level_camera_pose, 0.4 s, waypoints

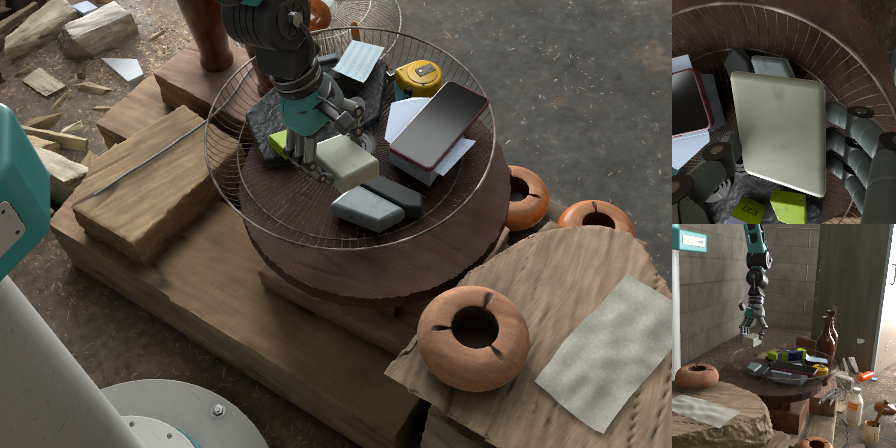R -40 786 637, 29 95 -10, -74 15 -66, 50, tips 0 -33 122, 19 31 123, 0 32 123, -19 32 123. Camera 1302, -4 83 56, 100 5 0
R490697409529595490426515434050t500500500i500500500m500500500r500500500

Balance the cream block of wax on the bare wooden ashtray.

R513693379521595478405514473035t500520496i500489499m500489499r500489498
